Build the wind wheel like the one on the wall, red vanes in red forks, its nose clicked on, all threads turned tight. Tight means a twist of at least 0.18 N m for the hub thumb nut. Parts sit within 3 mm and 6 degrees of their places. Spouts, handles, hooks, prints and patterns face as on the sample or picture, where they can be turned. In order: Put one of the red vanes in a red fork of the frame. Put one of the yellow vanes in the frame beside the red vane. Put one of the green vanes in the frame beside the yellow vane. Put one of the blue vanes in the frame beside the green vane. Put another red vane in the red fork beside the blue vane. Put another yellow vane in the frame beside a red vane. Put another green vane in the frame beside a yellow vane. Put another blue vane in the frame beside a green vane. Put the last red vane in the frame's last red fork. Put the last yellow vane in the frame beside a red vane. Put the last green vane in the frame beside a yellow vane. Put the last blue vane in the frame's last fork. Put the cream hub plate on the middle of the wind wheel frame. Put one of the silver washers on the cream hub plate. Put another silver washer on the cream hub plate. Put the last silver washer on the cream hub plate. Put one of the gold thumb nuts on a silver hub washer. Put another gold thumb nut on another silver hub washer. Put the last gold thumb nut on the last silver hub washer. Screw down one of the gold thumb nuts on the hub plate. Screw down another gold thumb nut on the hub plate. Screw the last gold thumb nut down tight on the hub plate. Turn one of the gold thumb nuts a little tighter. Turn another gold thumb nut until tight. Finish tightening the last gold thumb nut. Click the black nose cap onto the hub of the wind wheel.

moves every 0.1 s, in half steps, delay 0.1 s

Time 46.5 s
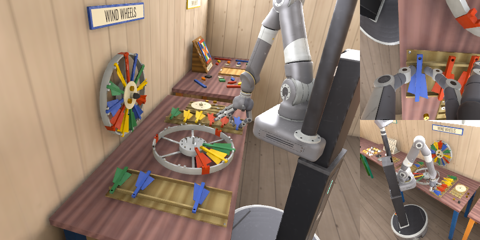C527 R588671571490599503404489526019t500478676i530625657m500520678r470624657e616509545

Rt500505500
Rt500506500m500495500
Rt500504498m500494498
Rt500512495i500497503m500481492r500495505
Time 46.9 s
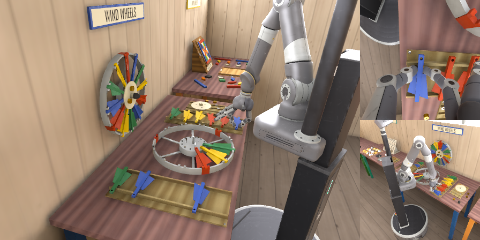C527 R588671571490599503404489526011t500482676i530625657m500517678r470624657e616509545

Rt500519490i500493506m500470484r500493506
Rt500521489i500491507m500467482r500493506
Rt500522489i500490508m500467482r500492506
Rt500521490i500493505r500492506
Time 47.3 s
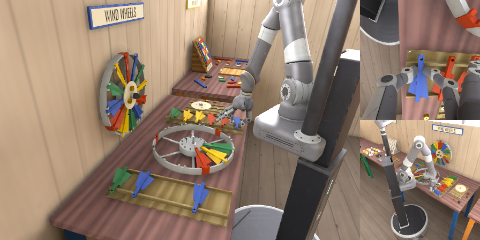C527 R588671571490599503404489526007t500484675i530617664m500515677r470618662e616509545

Ri500497502r500492506
R500498500i500498501r500492505
R500496500i500497502r500493505
R499486502i500496503r500495503
